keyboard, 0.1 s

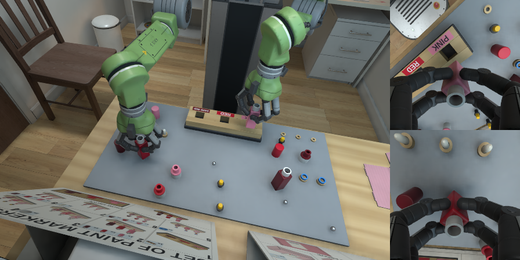R -131 531 391, 0 100 0, 100 0 -8, 7, tips 19 -12 130, 18 11 130, -18 11 130, -18 -11 130. L 195 469 472, -1 100 -1, 62 0 -79, 8, tips 19 13 130, 18 -11 131, -18 -11 130, -18 11 131. Base. Camera 1326, 3 76 65, 100 -4 0

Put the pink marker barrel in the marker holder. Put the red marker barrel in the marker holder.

R> x7 L> d3 f5 w6 e1 x8
